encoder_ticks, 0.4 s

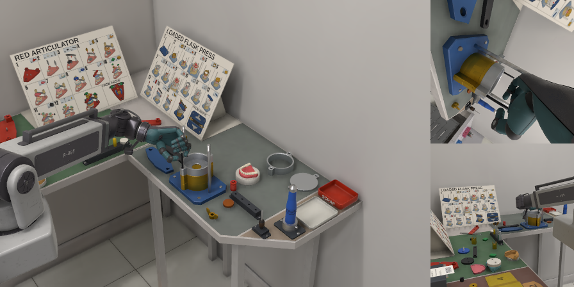R joints -28 74 12 -78 -73 19, 585 48 977, 6 -96 -29, 99 9 -8, 6, tips 17 30 104, 18 66 105, 6 36 87, -9 31 78, -18 32 70. Torso joints 695. Base. Camera -122 -1188 2029, 45 68 -57, 83 -56 -1
1725,2888,12,1164,1220,2263,6,17,30,104,18,66,105,6,36,87,-9,31,78,-18,32,70,695,0,0,2048

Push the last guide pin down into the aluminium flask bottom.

1710,2928,15,1208,1173,2272,6,17,29,104,17,65,105,6,36,87,-8,31,78,-18,33,71,695,0,0,2048
